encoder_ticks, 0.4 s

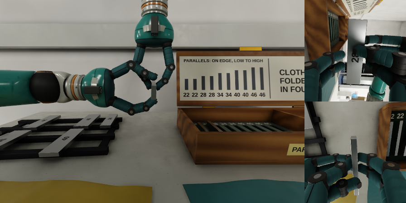R joints 112 36 -69 79 97 -98 159, 515 -4 162, 0 1 -100, 0 -100 -1, 3, tips 0 -11 145, 12 9 146, -12 9 146. L joints 63 57 -51 98 -21 39 -91, 491 4 150, 2 -100 -2, -1 -2 100, 37, tips 0 28 146, 12 -26 147, -12 -27 147. Torso joints 441. Base. Head 0 12. Camera 198 0 183, 98 0 -21, 0 -100 0
3322,2452,1265,2948,3151,936,3852,3,0,-11,145,12,9,146,-12,9,146,2767,2694,1472,3168,1811,2490,1008,37,0,28,146,12,-26,147,-12,-27,147,441,0,0,2048,2048,2186

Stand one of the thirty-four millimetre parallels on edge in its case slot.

3318,2464,1268,2957,3152,934,3848,0,0,20,126,12,-14,134,-12,-14,134,2736,2731,1503,3167,1826,2535,998,37,0,28,146,12,-26,146,-12,-27,147,441,0,0,2048,2049,2186
